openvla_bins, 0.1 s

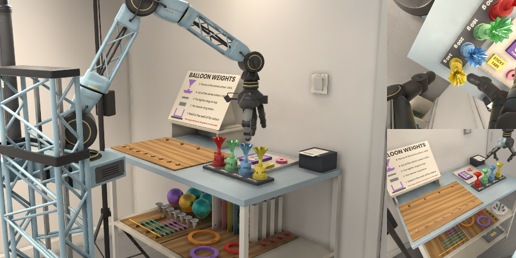R 220 20 1833, 2 98 20, 31 -19 93, 63, tips 0 -44 169, 30 125 157, 0 42 171, -30 125 157. Camera 584, -1 -98 -20

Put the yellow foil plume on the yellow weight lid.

125 124 126 128 128 128 105 128 128 128 128 128 128 128 128 128 128 128 128
